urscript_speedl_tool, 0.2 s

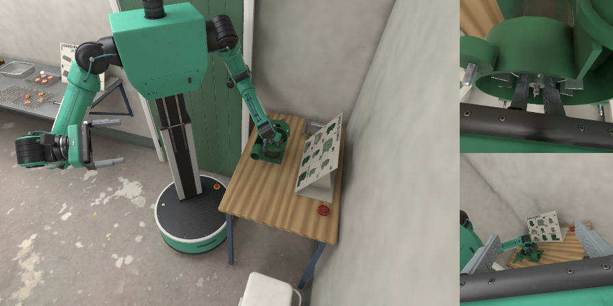R -327 504 543, 95 11 29, 22 40 -89, 110. L 234 1025 1115, 34 76 56, -83 -3 55, 20. Base. Camera 1151, -1 72 70, 100 2 0

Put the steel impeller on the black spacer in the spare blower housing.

speedl(in_tool([0.000, 0.000, 0.000, 0.00, 0.00, 0.00]), a=5) # right
rq_move(0) # right
speedl(in_tool([-0.009, -0.003, -0.005, 0.02, -0.01, 0.01]), a=5) # left
rq_move(255) # left
set_base([0.000, 0.000, 0.00])
